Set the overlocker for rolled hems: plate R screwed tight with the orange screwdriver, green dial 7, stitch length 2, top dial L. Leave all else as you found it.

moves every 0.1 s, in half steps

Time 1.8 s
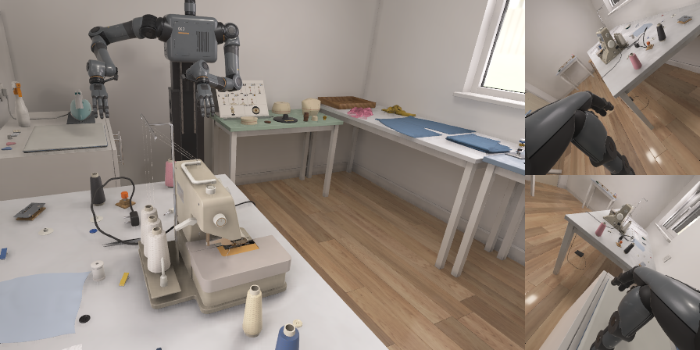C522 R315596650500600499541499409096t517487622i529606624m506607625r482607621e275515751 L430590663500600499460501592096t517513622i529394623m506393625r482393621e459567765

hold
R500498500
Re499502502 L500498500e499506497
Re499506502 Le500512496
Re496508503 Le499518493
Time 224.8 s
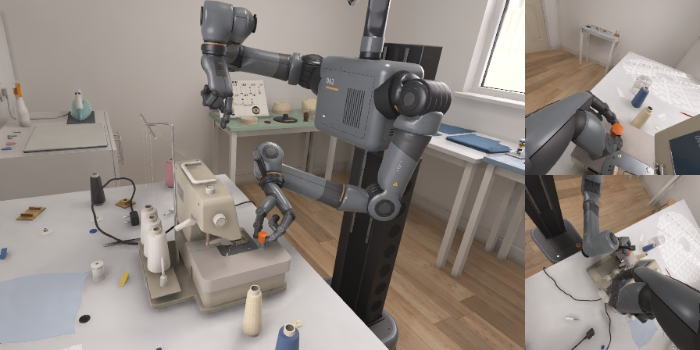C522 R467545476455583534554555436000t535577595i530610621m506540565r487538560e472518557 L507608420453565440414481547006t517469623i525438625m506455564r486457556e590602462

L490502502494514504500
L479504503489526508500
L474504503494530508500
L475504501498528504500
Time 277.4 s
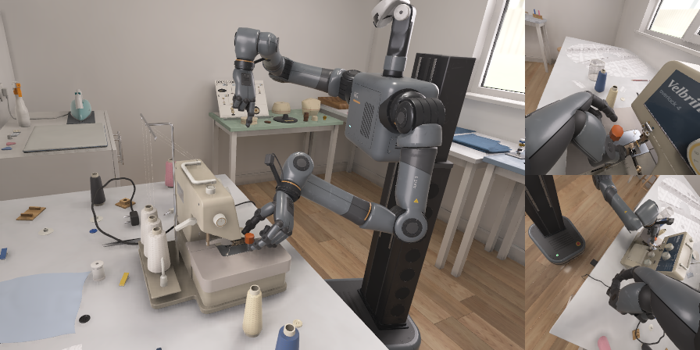C522 R485558534471583548526555421000t535577595i530610621m506540565r487538560e520530608 L500610420427565478458484589028t517484624i526424625m506456575r487460567e605613454

L497502507495464506500t500499500
L497500505497464507500
L497500505497464505500
L497502505497464505500e456496518
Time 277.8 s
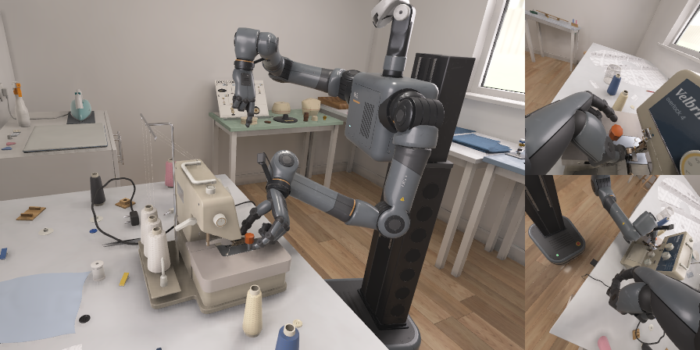C522 R485558534471583548526555421000t535577595i530610621m506540565r487538560e520530608 L500610421433561457437483576027t517484624i526424625m506456575r487460567e596614460

L496502505495464506500
L496500505495464506500
L496500503496462505500
L496502505496462505500
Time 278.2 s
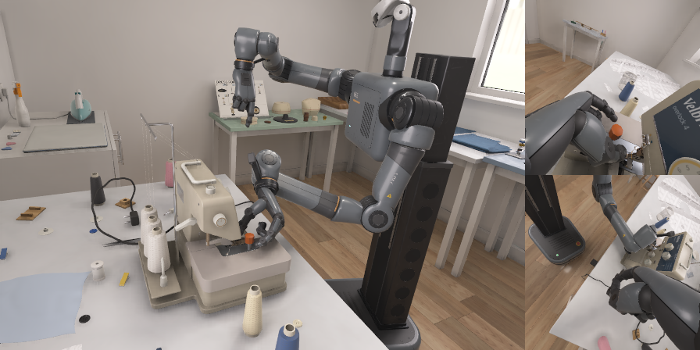C522 R485558534471583548526555421000t535577595i530610621m506540565r487538560e520530608 L499610421445556439419483556027t517484624i526424625m506456575r487460567e586612464

L496502505494462504500e450486529
L496500503494464504500e450484538
L495500502494464504500e450482545
R502500501 L495500502494468504500e452478548
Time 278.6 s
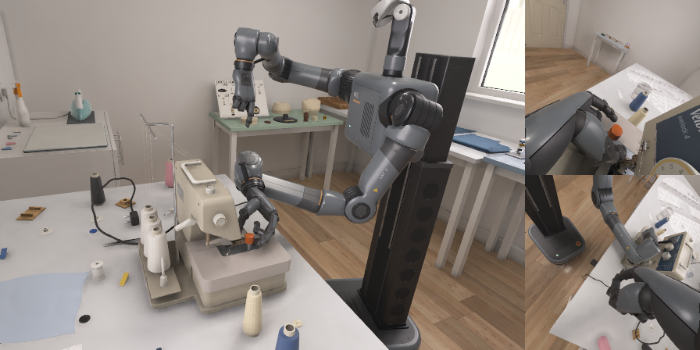C522 R485558534471583548526555421000t535577595i530610621m506540565r487538560e520530608 L499611421463552423407482533027t517484624i526424625m506456575r487460567e575609472

L496502505496472503500e457476557
L498502504497484501500e475482543
hold
hold
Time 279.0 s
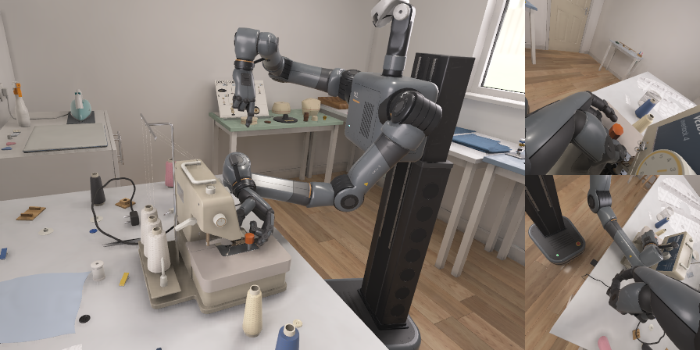C522 R485558535471583548526555421000t535577595i530610621m506540565r487538560e520530608 L499611422473550418404482521027t517484624i526424625m506456575r487460567e569605480

hold
hold
hold
Lt500497500i500503500
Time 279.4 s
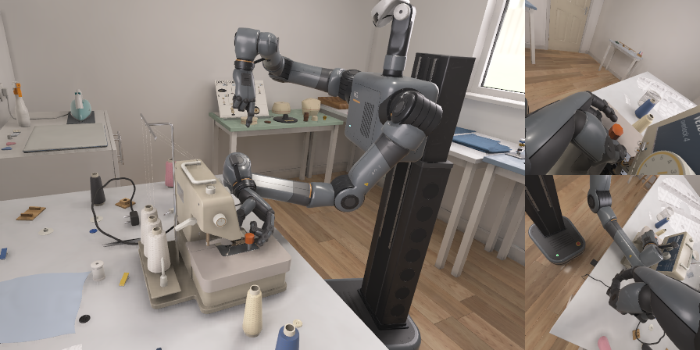C522 R485558534471583548526555421000t535577595i530610621m506540565r487538560e520530608 L499611422472550418404482521027t517484624i526424625m506456575r487460567e570605480

L500502500t500495500i500506500
Lt500495500
Lt500496500i500506500
Lt500496500i500506500
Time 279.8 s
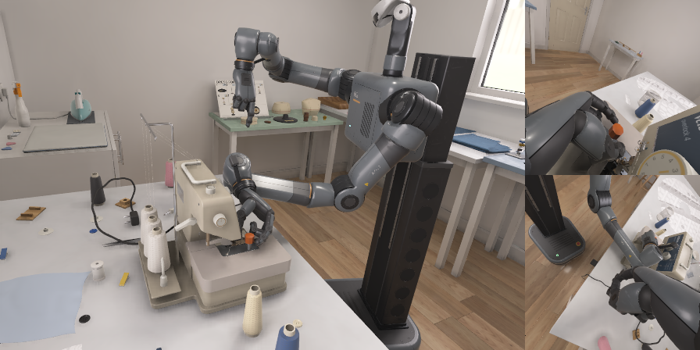C522 R485558534471583548526555421000t535577595i530610621m506540565r487538560e520530608 L499611422472550418404482521019t517479624i526430625m506456575r487460567e570605480

Lt500496500i500506500
Lt500496500i500506500
Lt500495500i500506500
Lt500495500i500506500
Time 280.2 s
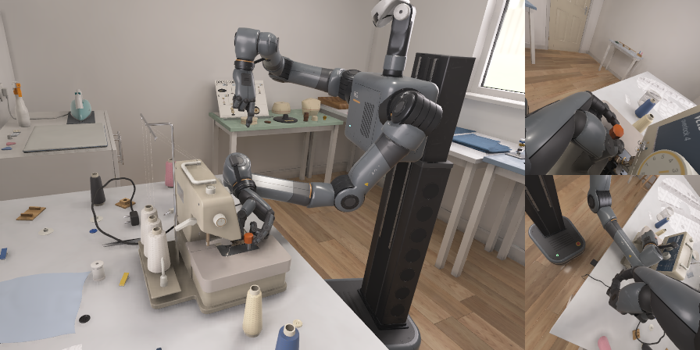C522 R485558534471583548526555421000t535577595i530610621m506540565r487538560e520530608 L499611422472550418404482521011t517474624i525438625m506456575r487460567e570605480

Lt500495500i500506500
Lt500497499i500505498
Lt500493498i499508497m500500498r500500498
L500502500t501489497i499511496m500500497r500500497
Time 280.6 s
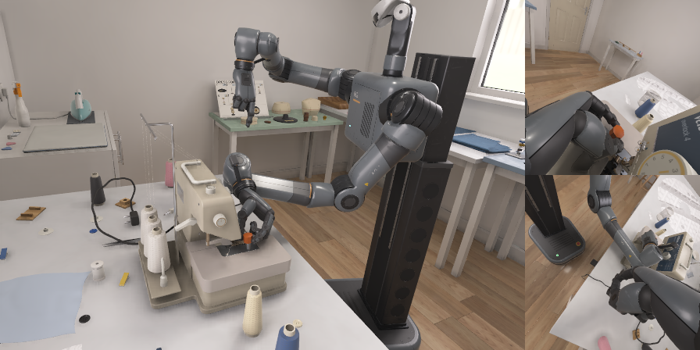C522 R485558535471583548526555421000t535577595i530610621m506540565r487538560e520530608 L499611422472550418404482521009t516473624i525440625m506456574r487460566e570605480

Li499509496m500500497
Lt502488497i499511496m500500497r500500497
Lm500500497r500500497
Lm500500497r500500497
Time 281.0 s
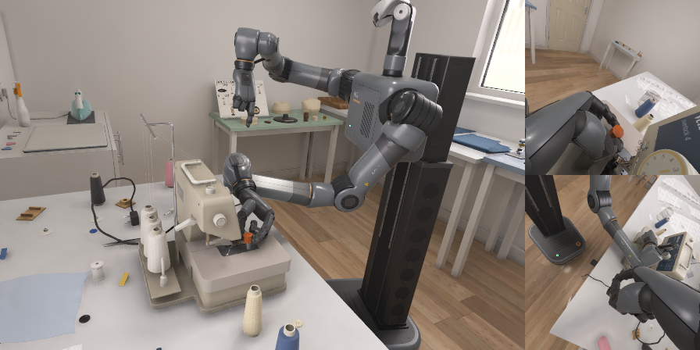C522 R485558535471583548526555421000t535577595i530610621m506540565r487538560e520530608 L499611422472550418404481521008t516472624i525441625m506456570r487460562e570605480

hold
Lm500500497r500500497
hold
Lt502486496i499514495m500500497r500499498
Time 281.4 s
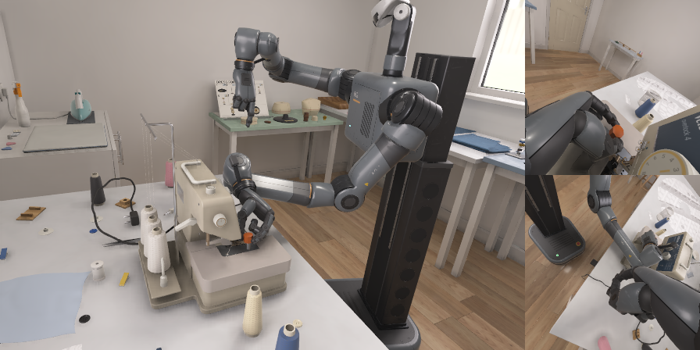C522 R485558535471583548526555421000t535577595i530610621m506540565r487538560e520530608 L499611422472550418404481521007t516472623i525440625m506456566r487460558e570605480

Lt503479493i498521491
Lt503476492i498523490m500499498r500499499
Lr500499499
Lt504476492r500499499
Lm500500499r500499499
hold
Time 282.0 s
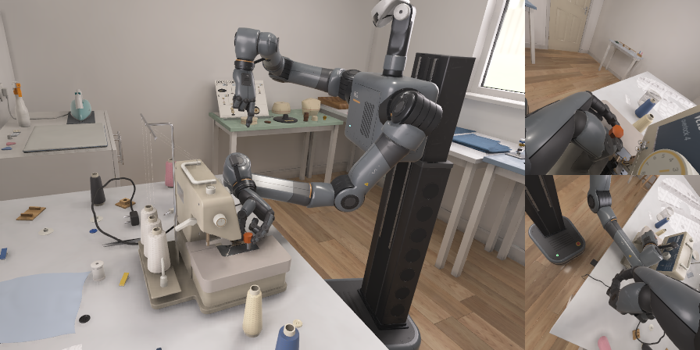C522 R485558535471583548526555421000t535577595i530610621m506540565r487538560e520530608 L499611422472550418404481521007t516471623i525441625m506455564r486458557e570605480

hold
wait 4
Lt502488497i499512496
L503502499t500501500i500501500
Li500499500
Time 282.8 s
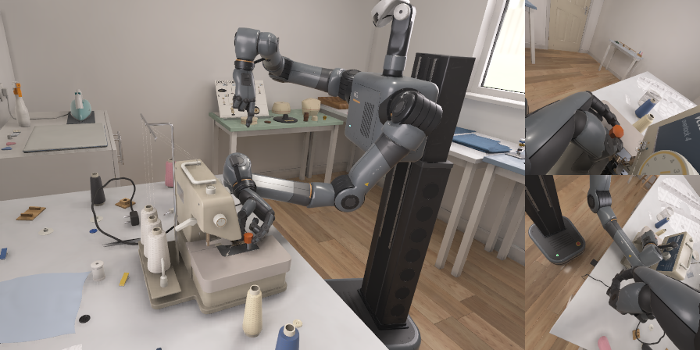C522 R485558535471583548526555421000t535577595i530610621m506540565r487538560e520530608 L499611422472550418404481521009t516473624i525440625m506455563r486458557e570606480

Lt500501500i500499500
Lt500501500i500498500
Lt500502500i500498500
Lt500507500i501490499m500501504r500501504
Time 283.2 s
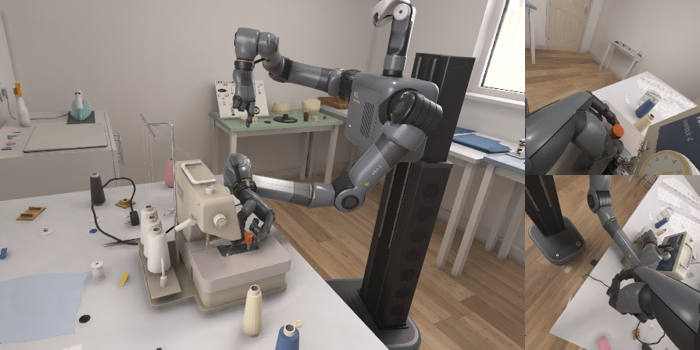C522 R485558534471583548526555421000t535577595i530610621m506540565r487538560e520530608 L499611422472550418404482521011t516474623i525438625m506455563r486458557e570606480

Lt501505500i501491499m500500506r500502506
Lt501502500i501494500m500500506r500502507
Lm500500506r500501505
Lm500500505r500500504
